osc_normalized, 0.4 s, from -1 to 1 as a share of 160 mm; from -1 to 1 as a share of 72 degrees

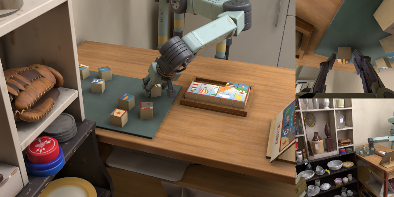R 712 32 44, -50 -41 -77, 63 -78 0, 52. Base. Camera 1742 383 657, -80 -30 -52, -34 94 -1

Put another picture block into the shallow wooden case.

[-0.009, -0.008, 0.017, 0.072, -0.085, 0.000, 0.20, 0.000, 0.000, 0.000]
